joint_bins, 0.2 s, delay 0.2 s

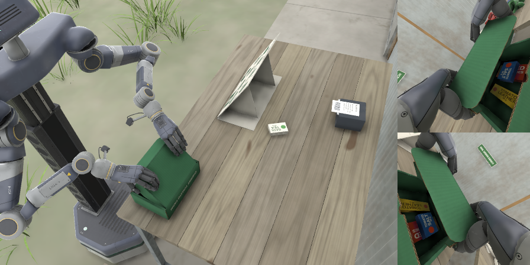R joints 63 42 -101 121 2 -58 28, 482 -92 967, 46 -4 -88, 78 50 39, 68, tips 15 5 124, 21 88 125, 4 88 125, -12 89 122, -27 90 109. L joints 63 62 -106 117 13 -41 37, 496 105 967, 46 -4 -89, -70 60 -39, 67, tips 15 -5 125, 21 -88 125, 4 -88 125, -13 -89 121, -28 -90 109. Torso joints 618. Base. Camera 968 -483 1922, -34 55 -76, 90 43 -9

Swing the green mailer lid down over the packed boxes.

151 121 99 123 88 144 145 174 128 128 128 128 128 128 128 128 128 128 128 128 128 128 128 153 107 110 123 91 148 129 177 128 128 128 128 128 128 128 128 128 128 128 128 128 128 128 128 128 128 128
